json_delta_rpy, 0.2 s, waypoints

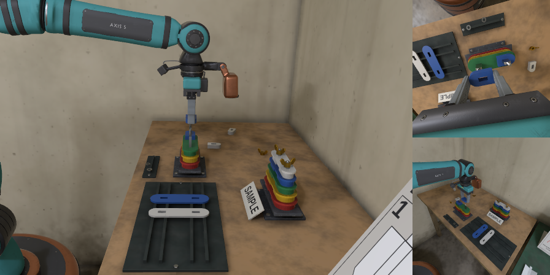R 629 207 177, 0 1 -100, -21 98 1, 51. Camera 830 -779 465, -15 93 -33, 99 16 3

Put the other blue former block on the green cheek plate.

{"arm": {"position": {"x": 1.1, "y": -10.5, "z": -11.5}, "rotation": {"roll": -0.4, "pitch": 0.0, "yaw": 0.0}, "grip": 0.37}}
